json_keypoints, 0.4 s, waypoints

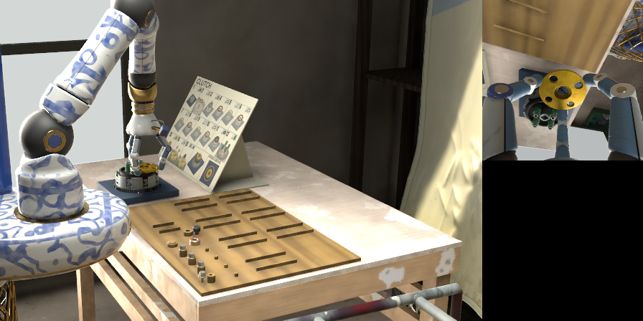R 292 357 113, 0 -1 -100, -100 -2 0, 71, tips 0 -43 146, 38 22 146, -37 21 146. Base. Camera 144 -1590 708, 20 94 -29, 98 -21 1
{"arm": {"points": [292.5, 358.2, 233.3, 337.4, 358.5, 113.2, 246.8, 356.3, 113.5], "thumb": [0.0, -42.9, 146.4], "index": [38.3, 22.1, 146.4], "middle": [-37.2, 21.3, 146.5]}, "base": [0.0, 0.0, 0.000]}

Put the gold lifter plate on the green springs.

{"arm": {"points": [281.1, 448.8, 238.0, 318.3, 448.0, 117.8, 242.6, 448.3, 118.2], "thumb": [0.0, -35.9, 145.1], "index": [29.2, 16.6, 144.7], "middle": [-28.9, 16.5, 144.8]}, "base": [-0.1, 0.0, 0.000]}
